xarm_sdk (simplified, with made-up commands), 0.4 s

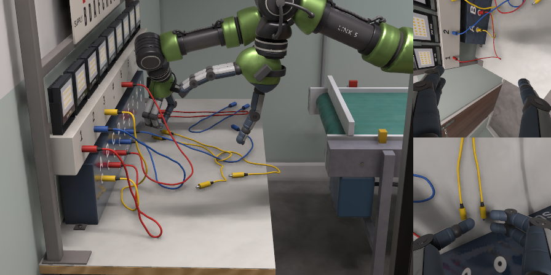R 566 -253 42, 8 0 -100, 41 91 3, 23, tips 0 -20 129, 12 20 130, -12 20 131. L 389 252 260, 71 7 -70, -70 -7 -71, 126, tips 0 75 145, 12 -74 147, -12 -74 147. Base. Camera 336 1356 645, 6 -93 -37, -100 -6 -2
right.set_servo_cartesian([565.5, -253.3, 42.2, 178.0, 4.2, 155.9])
right.set_gripper_position(156)
right.move_thumb(0.0, -20.5, 129.4)
right.move_index(11.5, 19.9, 130.4)
right.move_middle(-11.5, 19.7, 130.5)
left.set_servo_cartesian([389.2, 251.6, 260.4, -134.5, 0.1, -84.3])
left.set_gripper_position(850)
left.move_thumb(0.0, 75.2, 145.4)
left.move_index(11.5, -74.0, 146.5)
left.move_middle(-11.5, -74.1, 146.5)
base.move(0.0, 0.0, 0.0)

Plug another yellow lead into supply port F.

right.set_servo_cartesian([567.4, -249.8, 19.2, 179.3, 4.5, 156.2])
right.set_gripper_position(157)
right.move_thumb(0.0, -21.0, 129.0)
right.move_index(11.5, 20.3, 131.1)
right.move_middle(-11.5, 19.8, 130.4)
left.set_servo_cartesian([389.1, 251.6, 260.4, -134.6, 0.1, -84.3])
left.move_index(11.5, -74.1, 146.5)
base.move(0.0, -0.1, 0.0)
